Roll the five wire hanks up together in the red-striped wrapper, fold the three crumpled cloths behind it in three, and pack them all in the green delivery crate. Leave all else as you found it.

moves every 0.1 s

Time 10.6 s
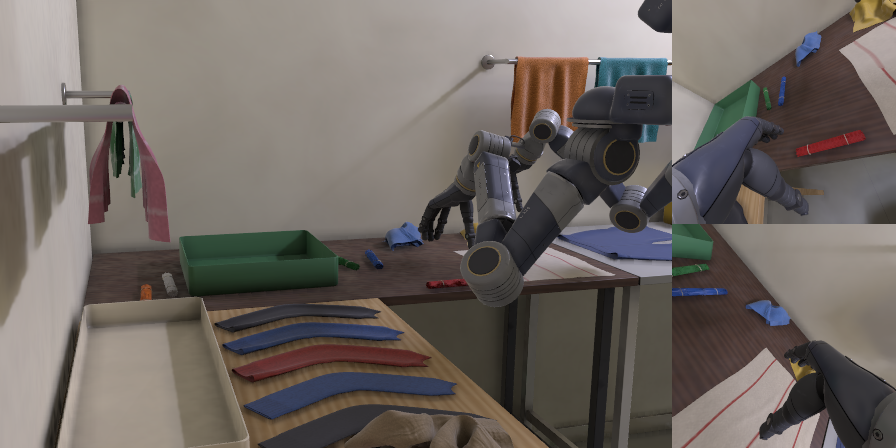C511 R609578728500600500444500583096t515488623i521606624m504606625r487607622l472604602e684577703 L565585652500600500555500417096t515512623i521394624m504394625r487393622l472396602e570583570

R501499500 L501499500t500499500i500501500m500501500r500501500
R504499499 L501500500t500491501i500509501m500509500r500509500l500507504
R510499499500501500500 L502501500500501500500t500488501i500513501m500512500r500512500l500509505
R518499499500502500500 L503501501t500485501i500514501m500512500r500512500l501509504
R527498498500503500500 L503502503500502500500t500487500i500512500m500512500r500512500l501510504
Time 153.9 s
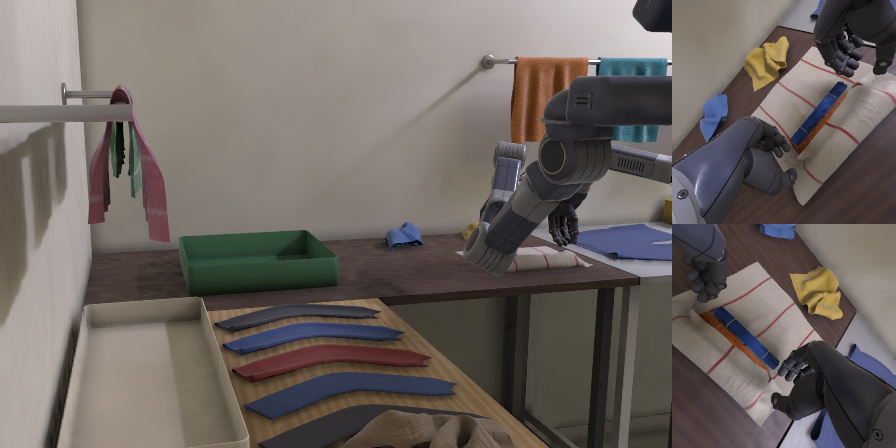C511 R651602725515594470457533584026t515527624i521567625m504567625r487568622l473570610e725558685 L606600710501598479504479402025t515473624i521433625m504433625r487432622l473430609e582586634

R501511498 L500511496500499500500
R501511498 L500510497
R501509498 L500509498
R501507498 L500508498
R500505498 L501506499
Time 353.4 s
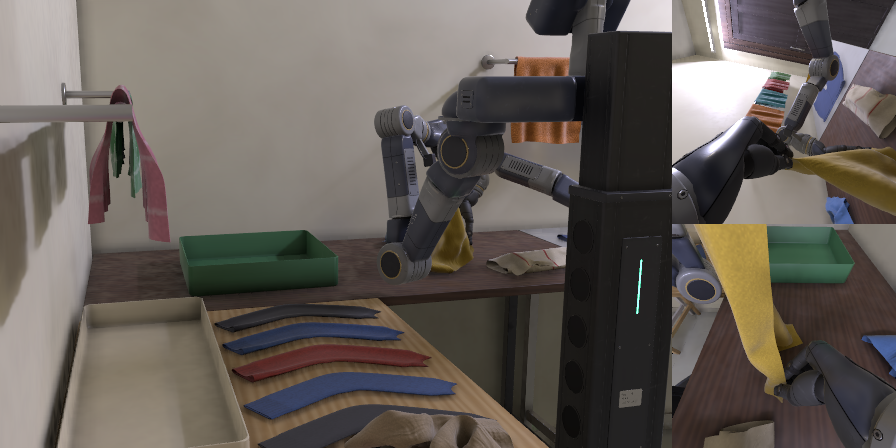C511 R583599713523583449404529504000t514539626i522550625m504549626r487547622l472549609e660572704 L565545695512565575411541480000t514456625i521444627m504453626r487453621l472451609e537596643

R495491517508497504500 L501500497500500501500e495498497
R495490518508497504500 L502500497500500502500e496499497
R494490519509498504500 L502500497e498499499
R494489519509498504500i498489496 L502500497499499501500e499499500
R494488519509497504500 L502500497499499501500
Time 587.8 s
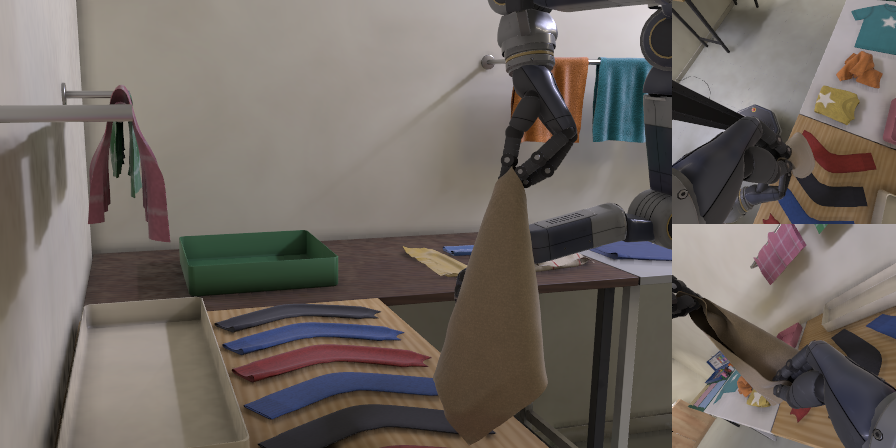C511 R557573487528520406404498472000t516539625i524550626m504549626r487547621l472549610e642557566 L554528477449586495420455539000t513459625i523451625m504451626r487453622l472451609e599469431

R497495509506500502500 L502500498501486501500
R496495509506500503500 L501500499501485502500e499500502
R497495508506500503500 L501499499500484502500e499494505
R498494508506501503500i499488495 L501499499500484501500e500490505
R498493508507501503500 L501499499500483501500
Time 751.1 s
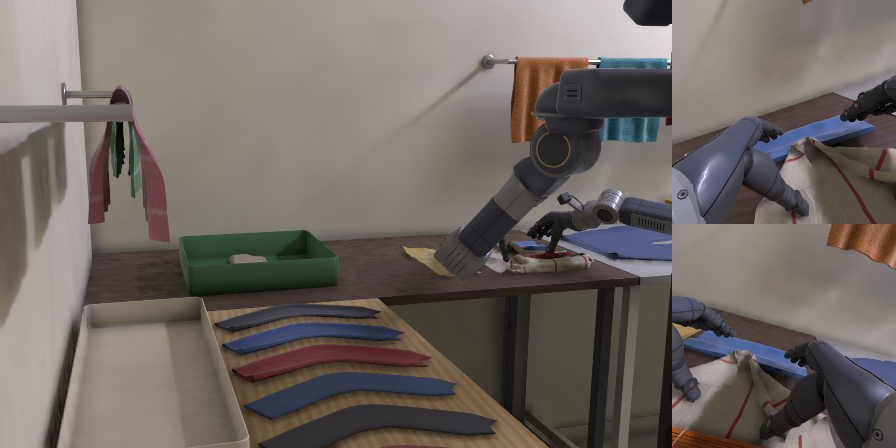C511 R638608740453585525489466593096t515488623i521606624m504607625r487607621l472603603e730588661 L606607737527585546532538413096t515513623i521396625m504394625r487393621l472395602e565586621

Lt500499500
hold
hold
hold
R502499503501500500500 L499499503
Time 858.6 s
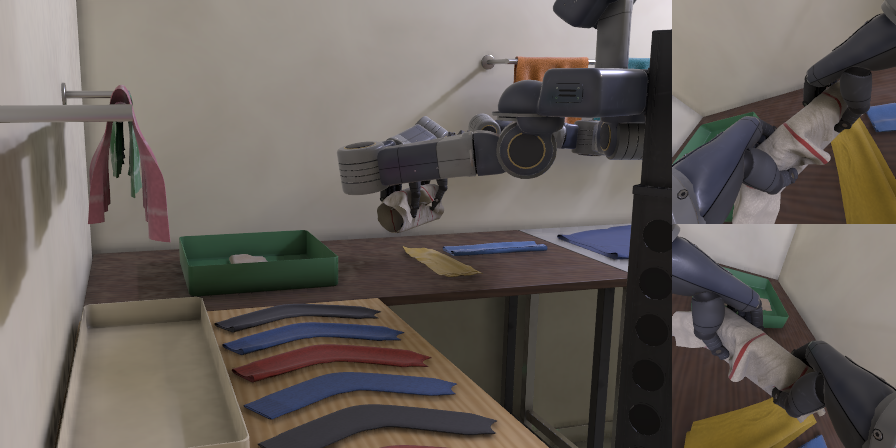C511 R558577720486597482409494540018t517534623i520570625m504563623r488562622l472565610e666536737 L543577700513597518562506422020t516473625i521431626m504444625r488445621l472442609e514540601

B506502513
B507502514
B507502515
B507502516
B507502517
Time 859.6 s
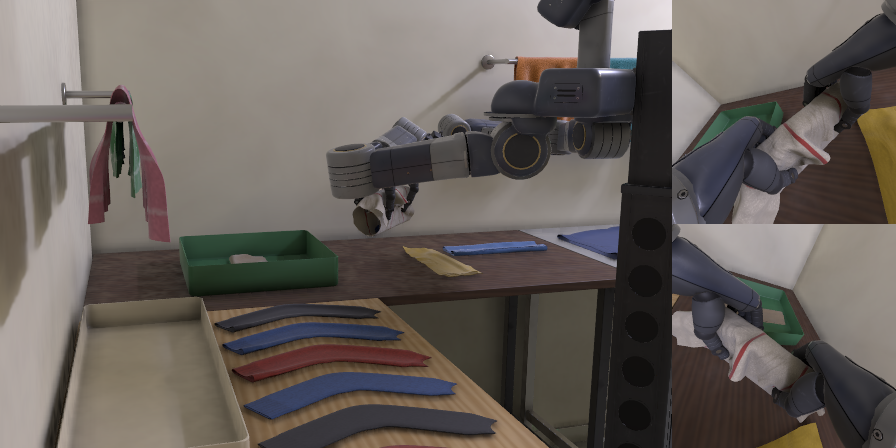C511 R539577713488597480404494529018t518534623i520570625m504562623r488562622l472565610e645536743 L526577692511597519571506430020t516473625i521431626m504444625r488445621l472442609e509540591

Rl500499500 B505501510
B503501508
B502501506
B502501504
hold
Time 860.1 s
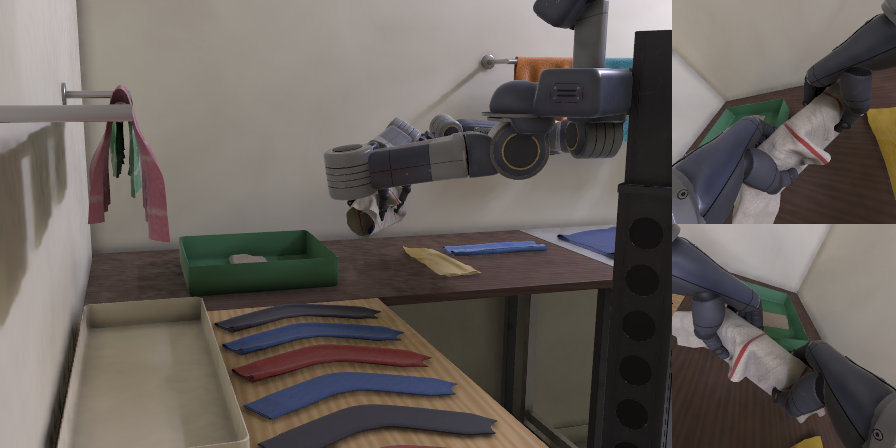C511 R535577711489597480404494526018t518534623i520570625m504562623r488562622l472564610e639536745 L523577689511597520573506432020t516473625i521431626m504444625r488445621l472442609e508540588

B501500502
B501500504
B503501507
B504501509
B505501511
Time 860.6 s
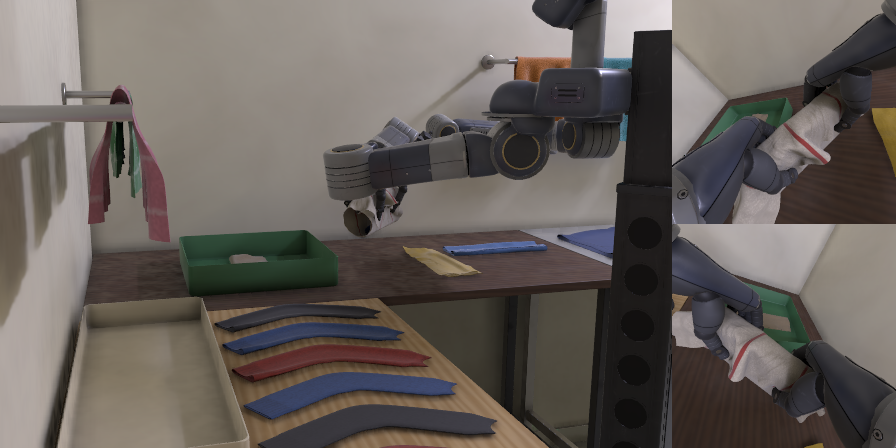C511 R532577710489597480403494524018t518534623i520570625m504562623r488562622l472564610e636536745 L520577688510597520574506433020t516473625i521431626m504444625r488445621l472442609e507540586

B506501513
B507502514
B507502515
B507502516
B507502517
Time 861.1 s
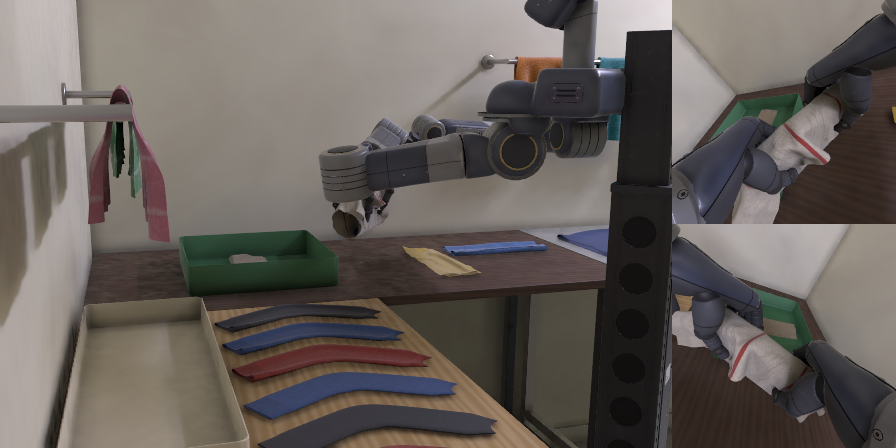C511 R523577706490597479402494519018t518534623i520570625m504562623r488562622l472564610e625536747 L513577683509597520578506437020t516473625i521431626m504444625r488445621l472442609e506540581

B507502517
B507502517
B507502516
B507502514
B506501512
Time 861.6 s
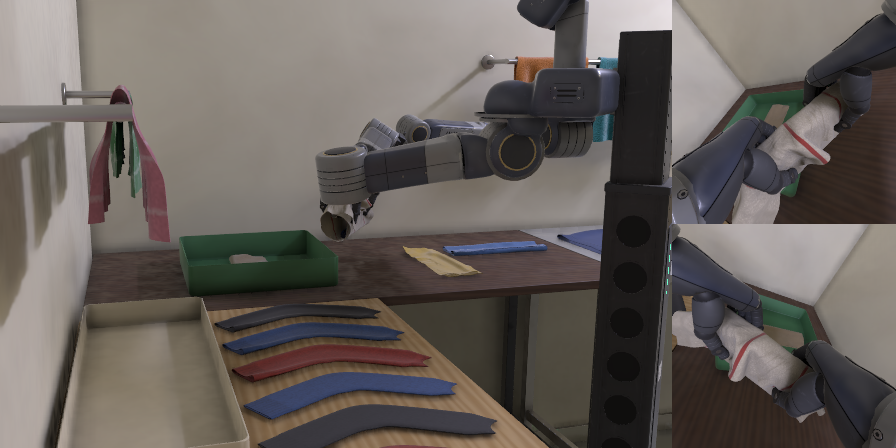C511 R514577701492597479401494513017t518534623i520570625m504562623r488562622l472564610e613536748 L505577677508597521581506442020t516473625i521431626m504444625r488445621l472442609e504540575

B505501510
B504501509
B503501506
B501500504
hold
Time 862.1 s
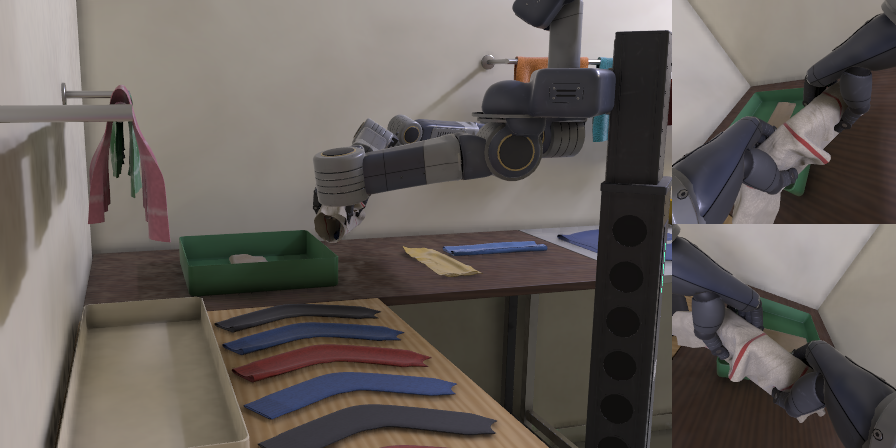C511 R510577698492597479401494510017t518534623i520570625m504562623r488562622l472564610e608536748 L502577674507597521583506444020t516473625i521431626m504444625r488445621l472442609e504540572

B501500502
B502501504
B503501506
B504501509
B505501511
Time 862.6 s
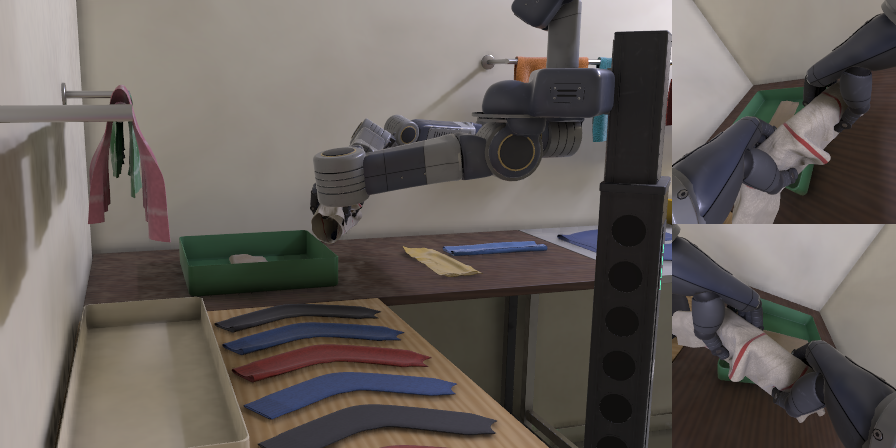C511 R508577696493597478401494508017t518534623i520570625m504562623r488562622l472564610e604536748 L499577672507597521584506446020t516473625i521431626m504444625r488445621l472442609e503540570

B506502513
B506502514
B507502515
B507502516
B508502517
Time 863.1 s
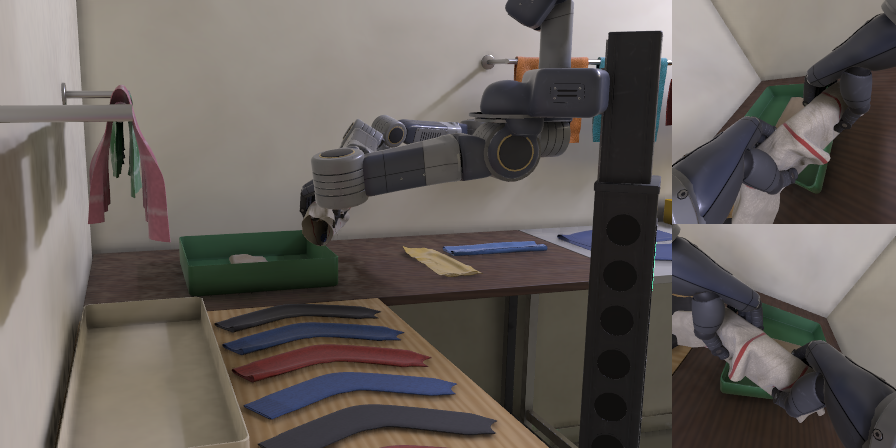C511 R501577691494597478400494504017t518534623i520570625m504562623r488562622l472564610e594536747 L494577667506597522586506450020t516473625i521431626m504444625r488445621l472442609e503540564

B507502517
B507502516
B507501515
B507501515
B506502513
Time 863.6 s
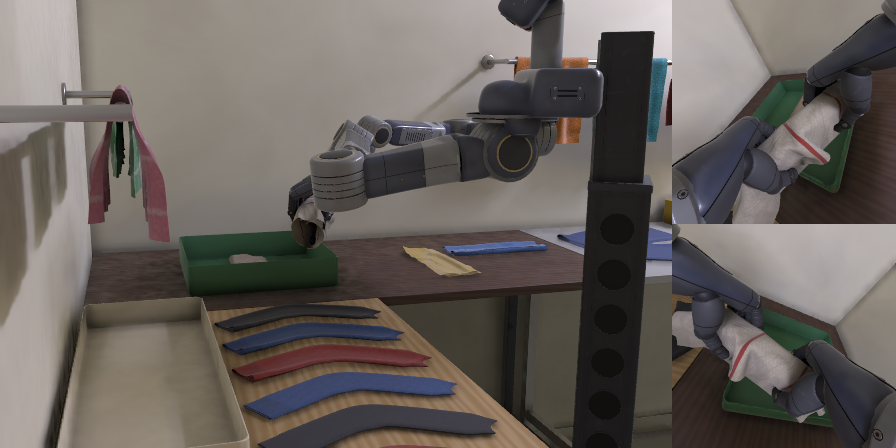C511 R492577684495597478400494497017t518534623i520570625m504562623r488562622l472564610e582536747 L487577660504597522590506456020t516473625i521431626m504444625r488445621l472442609e502540558

B505502511
B504501509
B503500507
B502500504
B501500502
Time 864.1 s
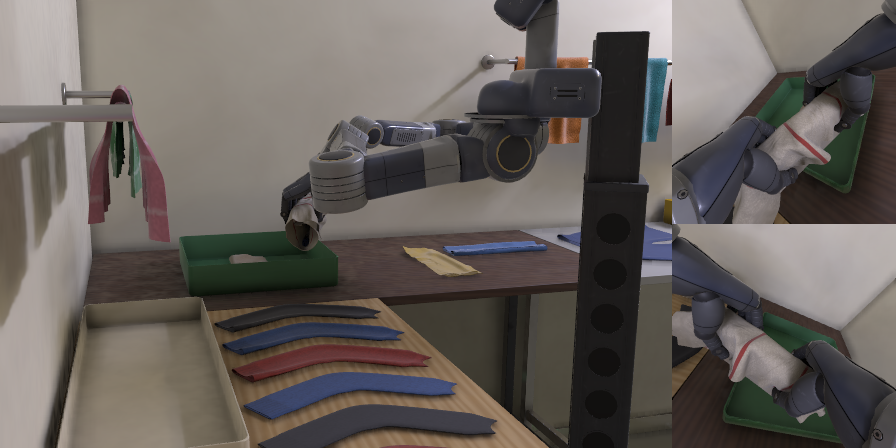C511 R488577681496597478400494494017t518534623i520570625m504562623r488562622l472564610e576536746 L483577656504597522591506459020t516473625i521431626m504444625r488445621l472442609e502540555

B501501504
B503501507
B503501507
hold
hold
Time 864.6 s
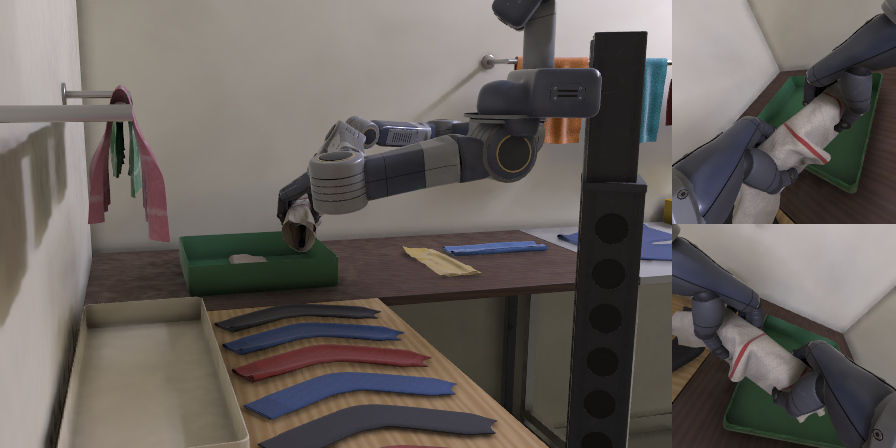C511 R486577679496597477400494492017t518534623i520570625m504562623r488562622l472564610e573536745 L482577654503597522592506460020t516473625i521431626m504444625r488445621l472442609e502540553

hold
hold
hold
hold
hold
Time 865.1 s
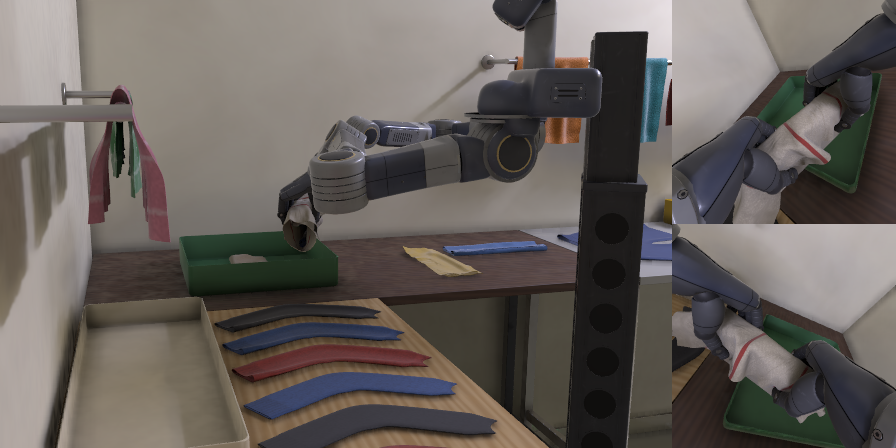C511 R486577679496597477400494492017t518534623i520570625m504562623r488562622l472564610e573536745 L482577654503597522592506460020t516473625i521431626m504444625r488445621l472442609e502540553

hold
hold
hold
hold
R499499502500499500500 L500499502500499500500
R498499505500498500500 L499499505
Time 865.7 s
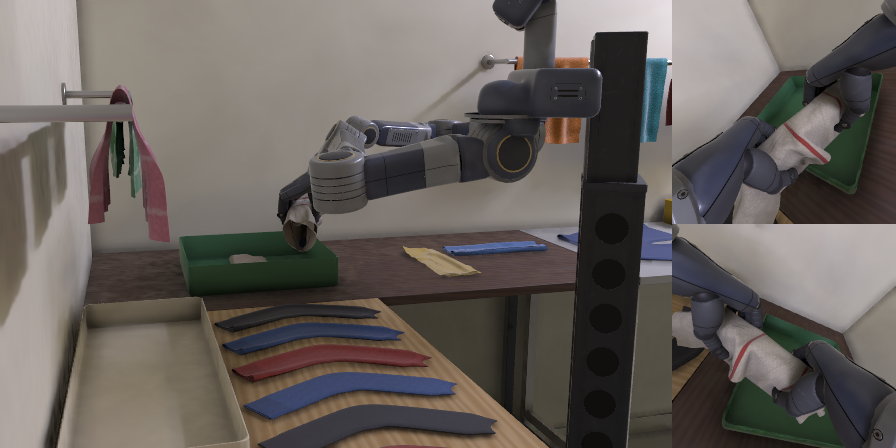C511 R485577679497597477401494492017t518534623i520570625m504562623r488562622l472564610e573536745 L482577654503597522592506461020t516473625i521431626m504444625r488445621l472442609e502540554

R497499506500497500500 L499499506500499500500
R497499507500497501500 L499498506501498500500
R495499510500496501500 L498498509501496500500
R493499514500495500500 L497499513500495500500
R492500516500494500500 L496500515500495500500
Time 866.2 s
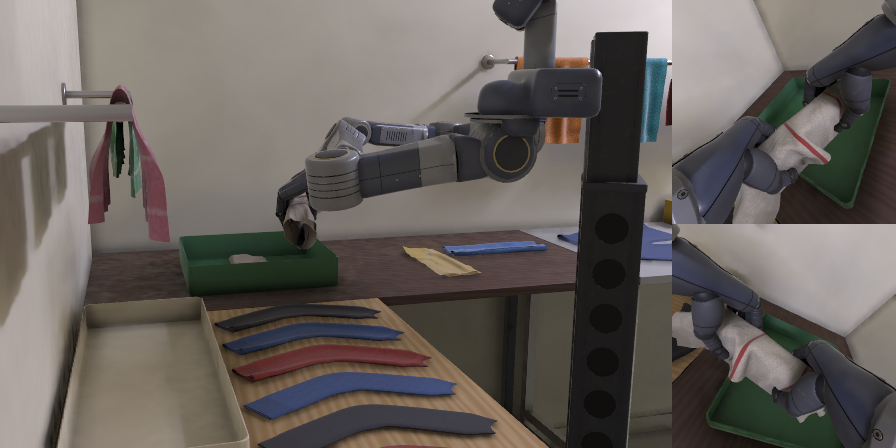C511 R482578685498597477401494485017t518534623i520570625m504562623r488562622l472564610e574538745 L480577660502597522594506467020t516473625i521431626m504444625r488445621l472442609e500540560

R491500516500494500500 L496500515500495500500
R491499515500494501500 L497500514500495500500
R492499514500494501500 L497499514500495500500
R492499515500494500500 L497499514500495500500e498497520
R492499515501494500500 L496499514500495500500e498495520
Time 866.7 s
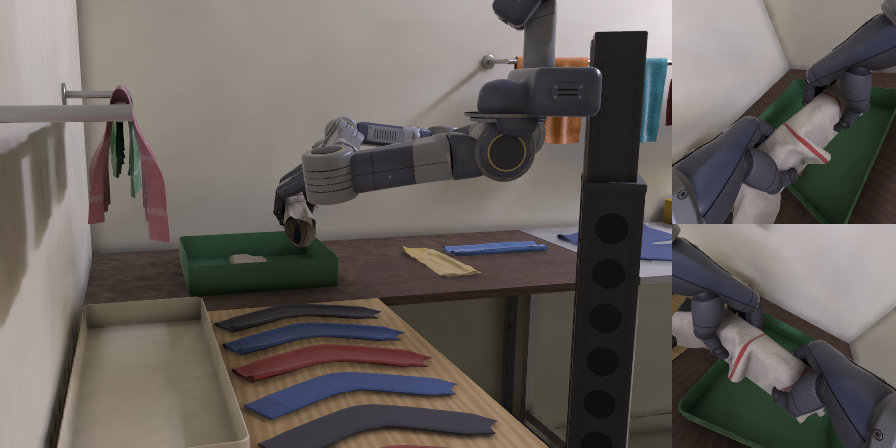C511 R477578694501597477404494474017t518534623i520570625m504562623r488562622l472564610e573540745 L477578669500597522597505477020t516473625i521431626m504444625r488445621l472442609e499539571

R491500515501494500500 L496500514500495500500e499498521
R491500514500494500500 L497500514500494500500e500500521
R491499514500495501500 L497499514501494501500e500497519
R492500515500495501500 L497500514501495501500
R492499515500494500500 L496500515500495500500
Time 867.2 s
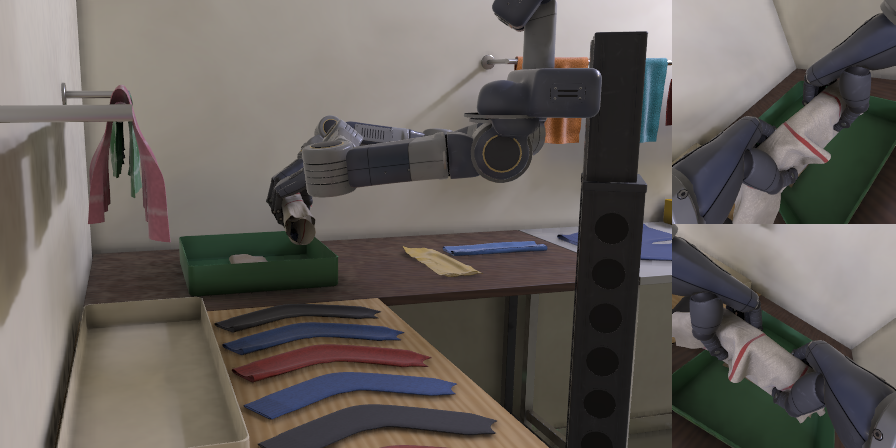C511 R472579702502597477407494465017t518534623i520570625m504562623r488562622l472564610e569542743 L475579677497597522599506487021t516473625i521431626m504444625r488445621l472442609e498538582

R492499514500494500500 L496499515500495500500
R491499514500494501500 L496499514500495500500
R492500513500494500500 L497500513500495500500
R494501511500496500500 L498501511500496500500
R496502509500497500500e491497495 L498502509501497500500
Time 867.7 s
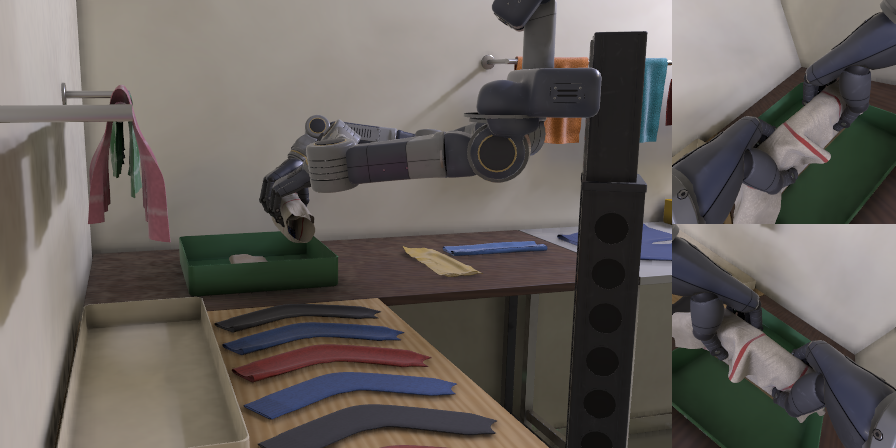C511 R467580710505597477410494456017t518534623i520570625m504562623r488562622l472564610e564543739 L472579685496598522600505496021t516473625i521431626m504444625r488445621l472442609e500537593

R496502508500497501500 L498503507501498500500
R496502508501497501500 L499503507500498501500
R497503508 L499503507500498501500
R497503507500498500500 L499504507500498500500
R498505505 L500505504
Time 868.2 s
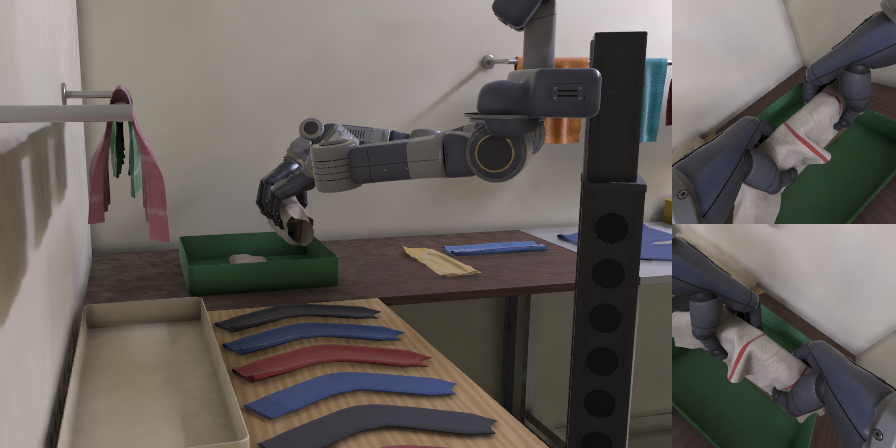C511 R465582714505597478412494453017t517534623i520570625m504562623r488562622l472564610e561542737 L471582690494598521600506500021t516473625i521431626m504444625r488445621l472442609e502538600

R500507502500499500500 L500507501
R501508500500499500500t500515495i500486497 L500509500
R501508500 L501509499501500500500e500501501
R501508500 L501508500e501503502
R501507500 L501506500e501503502
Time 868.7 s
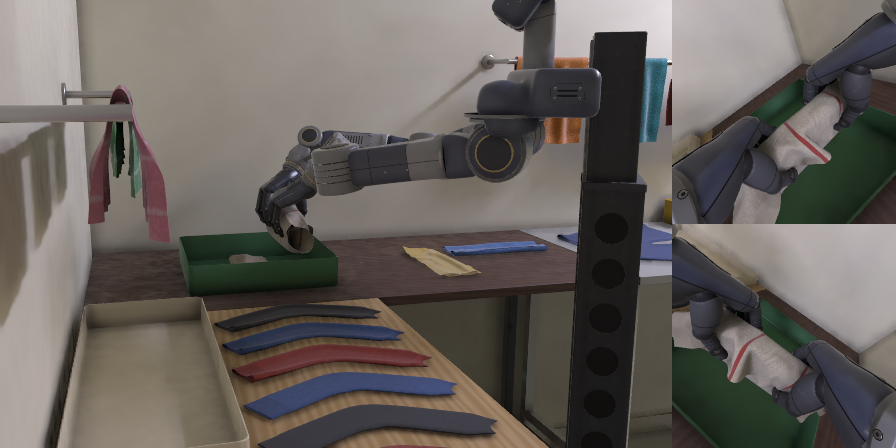C511 R464587715506597478412494452017t517534623i520570625m504562623r488562622l472564610e560545736 L471587691494597522600506501021t516473625i521431626m504444625r488445621l472442609e502540601

L501504499500500500500e501503502
R501500499 Le501503502
hold
hold
Rm500499500
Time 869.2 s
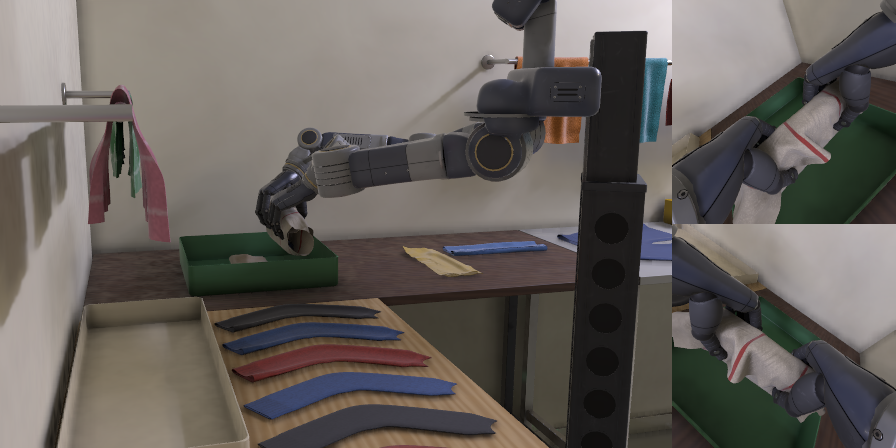C511 R464588715506597478412494452017t517534623i520570625m504562623r488562622l472564610e560545736 L471588691494597522600506501021t516473625i521430626m504444625r488445621l472442609e503541601

hold
Rr500499500
hold
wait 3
R501504499 L501504498
R501509498 L501510498
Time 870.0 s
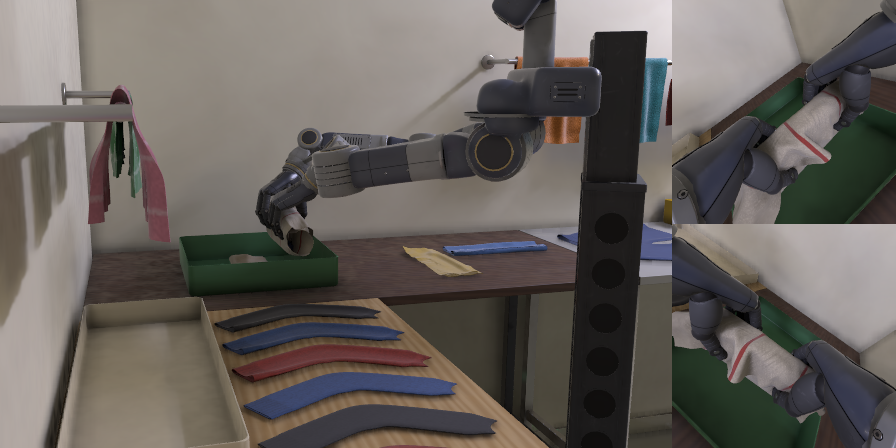C511 R464588715506597478412494452016t517534623i520570625m504562623r488562622l472564610e560546736 L471588691494597522600506501021t516473625i521430626m504444625r488445621l472442609e503541601

R501512498 L501512498
R501512499 L501511498
R501512499 L501512498
R501511498 L500512498e501505502
R501511498 L501512498e501504502
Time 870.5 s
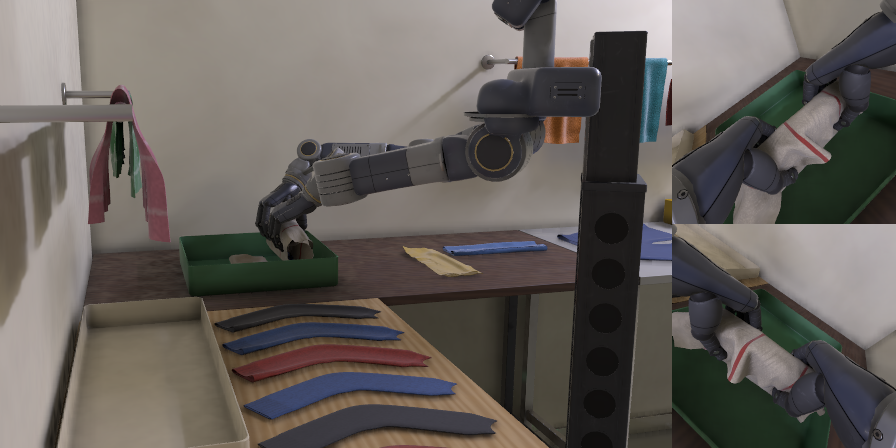C511 R464596715506597478412494452016t517534623i520570625m504562623r488562622l472564610e560550734 L470596691494597521600506501021t516473625i521430626m504444625r488445621l472442609e504545601

R501511499 L501511498e501505501
R501508499 L501509498e501504500
R501506499 L501506498
R501504499 L501504498
R501504499 L501505498
